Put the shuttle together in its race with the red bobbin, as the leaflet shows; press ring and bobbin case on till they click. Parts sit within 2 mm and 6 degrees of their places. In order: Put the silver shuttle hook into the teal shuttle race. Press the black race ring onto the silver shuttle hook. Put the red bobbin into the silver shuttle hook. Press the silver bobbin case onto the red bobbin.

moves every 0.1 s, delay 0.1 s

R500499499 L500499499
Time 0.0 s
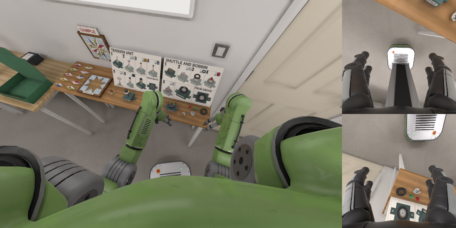C562 R570664316500600500400500490126t518426647i518574647m482574647r482426647e546628248 L480664320500600500599500510126t518574647i518426647m482426647r482574647e452617250

R499500499500501500500t500505500i500495500m500495500r500505500 L498500499
R499500500500502500500 L496500499
R497501503500506500500t500510500i500490500m500490500r500510500 L490500499
R495502507500512500500t500506502i500494502m500494502r500506502e502500505 L482500500
R492504511500519500500t500514503i500478504m500478504r500522504e502499507 L471501501
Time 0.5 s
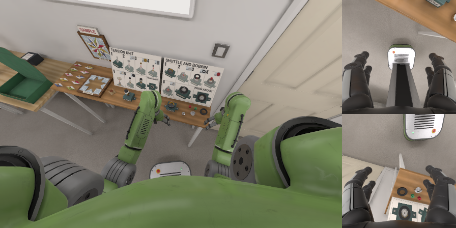C562 R569665317500600500400500500113t518436647i518564647m482564647r482436647e546629249 L475664321500600500600500510126t518574647i518426647m482426647r482574647e451617249

R489505515500525500500t500500499i500498499m500498499r500502499e503499509 L462501501e497499496
R486507518501530500500t500503498i500496498m500496498r500504498e503501511 L456502501e495501493
R486507521501534500500t500504498i500498497m500498497r500502497 L455502501e496499495
R486507521501535500500t500509499i500493498m500493498r500507498e503504516 L461502501e497498497
R485507522500536500500t500510499i500490499m500490499r500510499e502502516 L470501501
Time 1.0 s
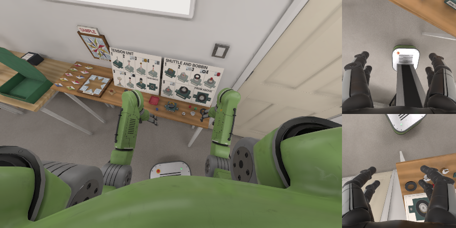C562 R563669328500600500415500553091t518445647i518552647m482552647r482448647e548629256 L454665322501600500600499510126t518574647i518426647m482426647r482574647e449616246

R485508522501536500500t500510500i500489500m500489500r500511500 L480500500
R485509522501536500500t500508500i500487500m500487500r500513500 L489500499
R485509523501535500500t500506500i500488500m500488500r500512500 L496499500
R484510525501535500500t500506500i500488500m500488500r500512500
R483512526501534500500t500507500i500488500m500488500r500512500
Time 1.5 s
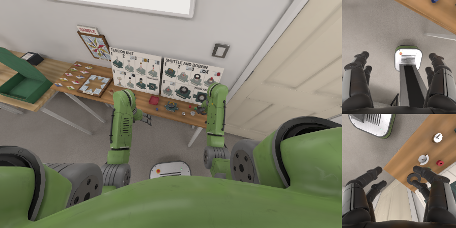C562 R554674341501600499465501594062t518458646i518535647m482535647r482465647e548634267 L448665322500600500600500510126t518574647i518426647m482426647r482574647e448616246

R482513526501531500500t500509500i500488500m500488500r500512500
R484512523501525501500t500512500i500488500m500488500r500512500
R487510518501518501500t500512500i500488500m500488500r500512500
R491507512501511500500t500512500i500495500m500495500r500505500
R495504506501506500500t500512500i500495500m500495500r500505500
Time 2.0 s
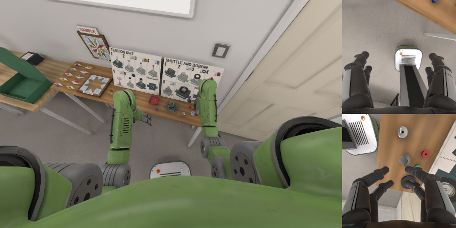C562 R547680352501600499505501600028t518475647i518519647m482519647r482481647e547636277 L449665322500600500600500510126t518574647i518426647m482426647r482574647e448616246

Rt500505499i500492498m500492498r500508498
R500500499t500513495i500477491m500477491r500523491
Rt500502500i500499500m500499500r500501500
Rt500505499i500495498m500495498r500505498
Rt500513495i500485492m500483491r500517491
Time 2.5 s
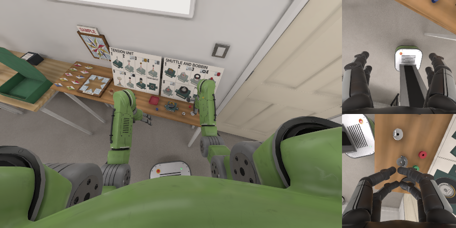C562 R547681353500600500507500600007t518486645i518508644m482509644r482491644e547636278 L449665322500600500600500510126t518574647i518426647m482426647r482574647e448616246

Rt500499501i500504502m500503502r500497502
Rt500495503i500512505m500509504r500491504
R500498498i500512505 L500499498
hold
hold
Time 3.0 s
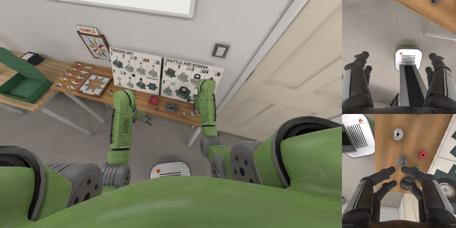C562 R547681352500600500507500600013t518485646i518514647m482514647r482486647e547636277 L449665322500600500600500510126t518574647i518426647m482426647r482574647e448616246

hold
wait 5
R500502500
R500504500
R500509501
R500514502
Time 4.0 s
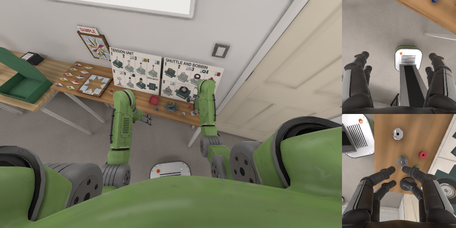C562 R547682353500600500507500600014t518485646i518515647m482515647r482485647e547636278 L449665322500600500600500510126t518574647i518426647m482426647r482574647e448616246

R501518502
R501519502
R500517501
R500513500
R500507499
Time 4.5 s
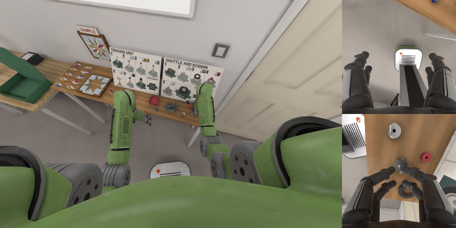C562 R547692354500600499507501600014t518485646i518515647m482515647r482485647e547638278 L449665322500600500600500510126t518574647i518426647m482426647r482574647e448616246

R500504499
hold
hold
hold
Rt500505500i500496501m500495500r500505500
hold
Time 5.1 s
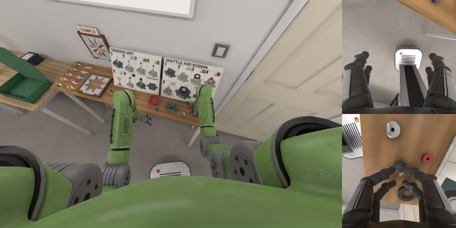C562 R547693355500600500507500600013t518485646i518514646m482515647r482486647e547638278 L449665322500600500600500510126t518574647i518426647m482426647r482574647e448616246

Rt500505500i500496500m500495500r500505500
Rt500499500i500495500m500495500r500505500
Rt500499500i500495500m500495500r500505500
Rt500501500i500499500m500499500r500501500
Rt500506498i500496498m500495497r500505497
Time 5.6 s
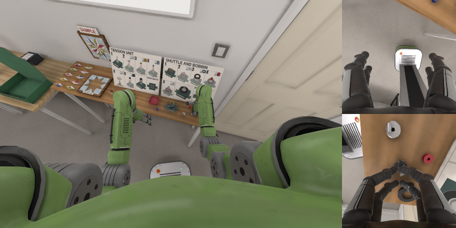C562 R547693354500600500507500600004t518488647i518508647m482507647r482493647e547638277 L449665322500600500600500510126t518574647i518426647m482426647r482574647e448616246

Rt500507498i500494497m500493496r500507496
Ri500493497
Rt500506498i500492497m500493497r500507497
Rt500503499i500495498m500496499r500504499
R500498499i500496498m500497499r500503499
R500496499
R500491499
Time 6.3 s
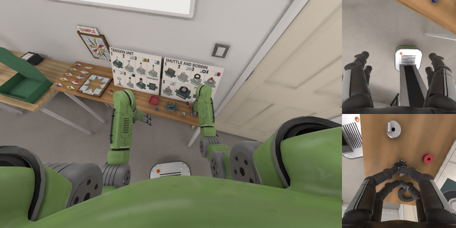C562 R547693354500600500507500600001t518491647i518508646m482506646r482494646e547638277 L449665322500600500600500510126t518574647i518426647m482426647r482574647e448616246

R499483499500499500500
R496476500500495500500
R492470502500488500500
R488471503500481500500
R484476504500474500500i500495498m500495498r500505498
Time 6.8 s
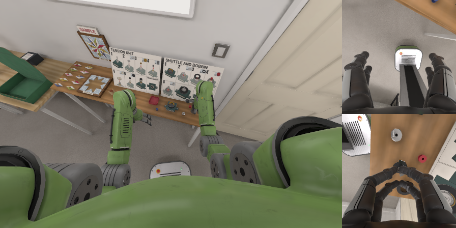C562 R545682355500600501495499600001t518491647i518508646m482506646r482494646e546635280 L449665322500600500600500510126t518574647i518426647m482426647r482574647e448616246

R481483505499469500500t500505498i500493497m500494497
R479489506499466500500m500493497r500507497
R478494506500464500500t500506498i500492497
R478497506500464501500m500493497
R478499506500464501500r500507497
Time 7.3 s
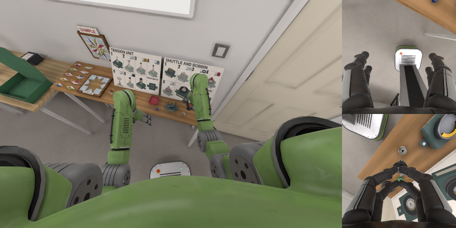C562 R534675358501600500439500579001t518491647i518508646m482506646r482494646e542631284 L449665322500600500600500510126t518574647i518426647m482426647r482574647e448616246

R479499506500464500500
R479499506500464500500
R478499506500464501500
R478499506501464501500
R478499506501464501500
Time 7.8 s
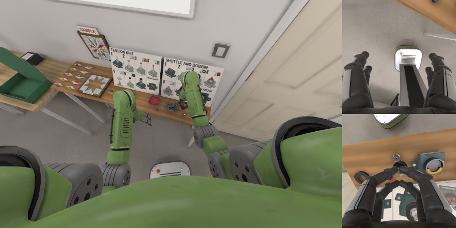C562 R522675362500600500403500525000t518491647i518508646m482506646r482494646e538628289 L449665322500600500600500510126t518574647i518426647m482426647r482574647e449616246

R478499505500464500500
R479498506500465500500
R479499506501464501500
R479499505501464501500
R478499505500464500500
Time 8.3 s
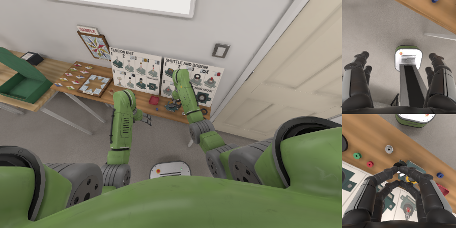C562 R511675366500600500409500459000t518491647i518508646m482506646r482494646e533624293 L449665322500600500600500510126t518574647i518426647m482426647r482574647e449616246

R478499506500465500500 L500499498
R479499506500466501500
R481499505501468501500
R484499504501472501500
R488499502501479500500
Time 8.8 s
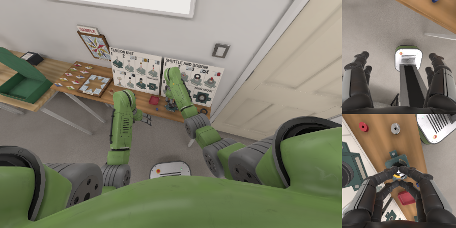C562 R500675369500600500450500413000t518491647i518508646m482506646r482494646e528619298 L449665321500600500600500510126t518574647i518426647m482426647r482574647e449616245

R492499501501486500500
R496499500500492500500t500504498i500493497m500494498r500506498
R499499500t500503498i500495498m500496498r500504498
R500499500500499501500
Rm500496498
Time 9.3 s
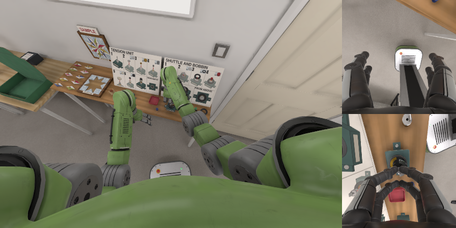C562 R496675370500600500467500405001t518491646i518508646m482506646r482494646e526618299 L449665322500600500600500510126t518574647i518426647m482426647r482574647e449616245

Rt500503499
hold
hold
hold
hold
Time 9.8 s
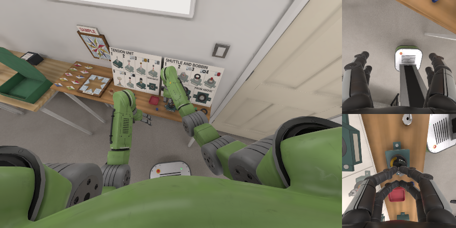C562 R496675370499600500468499405001t518491647i518508646m482506646r482494646e526618299 L449665322500600500600500510126t518574647i518426647m482426647r482574647e449616245

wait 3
R500500499500499499500
R500502499500498499500
R501506499500498500500
R501509498500497500500
R501510498
R500511498
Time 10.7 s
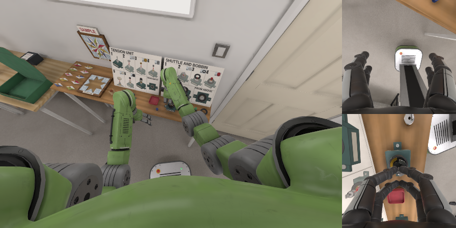C562 R496678370500600500471500404001t518491647i518508646m482506646r482494646e526619299 L449665322500600500600500510126t518574647i518426647m482426647r482574647e449616245

R500510499501499501500
R501508499
R501505499
R501502499
hold
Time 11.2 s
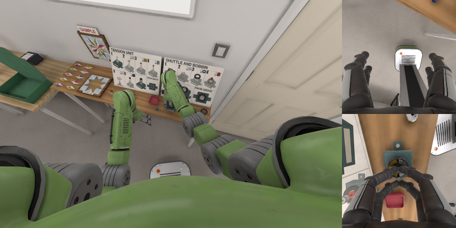C562 R496683370500600500472500404001t518491647i518508646m482506646r482494646e526620299 L449665322500600500600500510126t518574647i518426647m482426647r482574647e449616245

R501500499
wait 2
Rt500503499i500497499m500497499r500503499
Rt500501500i500499500m500499500r500501500
Rt500499500i500501500m500501500r500499500
Rt500498500i500501500m500501500r500499500
Rt500498500i500502500m500502500r500498500
Rt500497500i500503500m500503500r500497500
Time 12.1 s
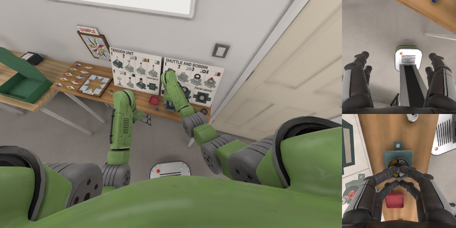C562 R496683370500600500472500404004t518489647i518509646m482508646r482492646e527620299 L449665322500600500600500510126t518574647i518426647m482426647r482574647e449616245

Rt500496500i500505500m500504500r500496500
Rt500495500i500505500
Ri500505501
Rt500495501i500505501
hold
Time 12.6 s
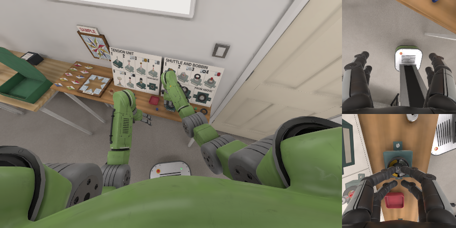C562 R496683370500600500472500404010t518487646i518512645m482512646r482488646e527620299 L449665322500600500600500510126t518574647i518426647m482426647r482574647e449616246

Rt500495501
Rt500495502
Ri500504502
Rt500495502i500505502
hold
R501499499t500494502
R501496499t500491502i500508502m500504500r500496500
R503489499500502500500t500488501i500513501m500508500r500492500
R506481498500504500500t500497500i500505500m500505500r500495500
R513477497500509500500t500498499i500504499m500508500r500492500
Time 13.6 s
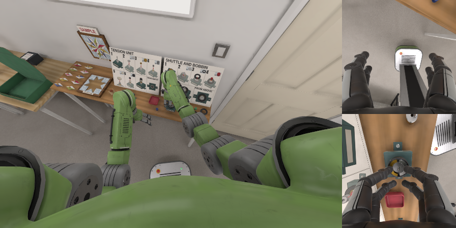C562 R497680370500600500470500404030t518476648i518522647m482517646r482483646e527620298 L449665321500600500600500510126t518574647i518426647m482426647r482574647e449616245

R522476496500514500500
R533480494499521500500t500494499i500506499m500510500r500490500
R542486492499527500500t500498500i500502500m500504500r500496500
R548493492499530500500t500494500i500506500m500507500r500493500
R551498491499532500500t500492500i500509500m500509500r500491500
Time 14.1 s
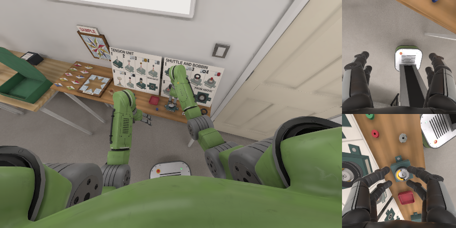C562 R513670367499600501439500421038t518473647i518526646m482526646r482474646e535622293 L449665322500600500600500510126t518574647i518426647m482426647r482574647e449616245

R553500491499534499500t500493500
R552500491500534499500
R552500491500534499500
R552502491499534499500
R550506491499533500500e517504494
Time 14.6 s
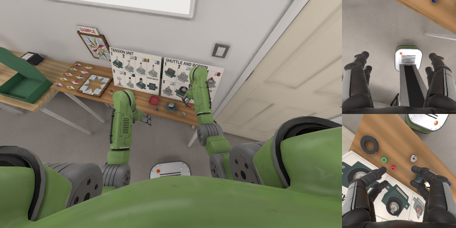C562 R540670363500600501404500471054t518465647i518535646m482534646r482466646e546626287 L448665322500600500600500510126t518574647i518426647m482426647r482574647e448616246

R547511492500531500500e515504493
R540517493500528499500
R532522494500523499500
R522521496500516499500
R513518497500510499500
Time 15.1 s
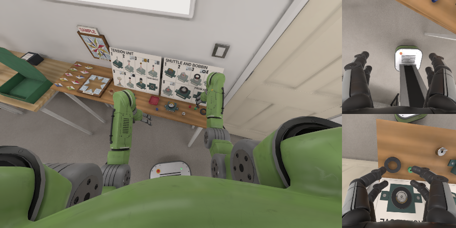C562 R561679360499600500402499521054t518465647i518535646m482534646r482466646e552630284 L448665322500600500600500510126t518574647i518426647m482426647r482574647e448616246

R506512498500506499500
R502506498
hold
R500500499
hold
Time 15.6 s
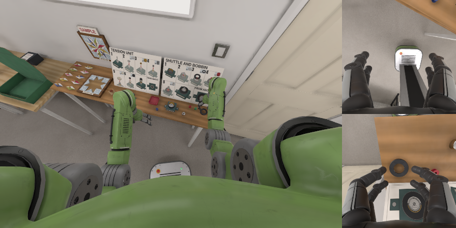C562 R564684359500600500404500528054t518465647i518535646m482534646r482466646e552631284 L448665322500600500600500510126t518574647i518426647m482426647r482574647e448616246

hold
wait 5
R500501499
R500503498
R499507498
R499510498
